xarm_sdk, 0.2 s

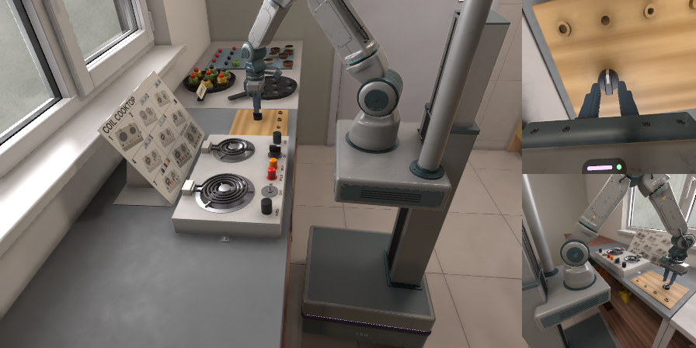R 476 -222 55, 0 0 -100, 2 100 0, 24. Base. Camera 214 989 668, 17 -78 -60, -98 -18 -4
arm.set_servo_cartesian([475.8, -222.1, 55.4, 179.8, -0.1, 179.1])
arm.set_gripper_position(189)
base.move(0.0, 0.0, 0.0)

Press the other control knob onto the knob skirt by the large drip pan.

arm.set_servo_cartesian([475.9, -222.1, 38.3, 179.8, -0.1, 178.8])
